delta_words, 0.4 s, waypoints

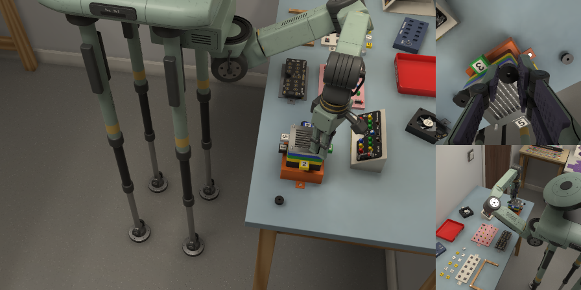R 255 890 741, 0 100 0, -69 0 -72, 22. Base. Camera 1025, 0 77 64, 100 0 0

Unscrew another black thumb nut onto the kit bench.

R up 1 ccw 57 close 6 B500500500
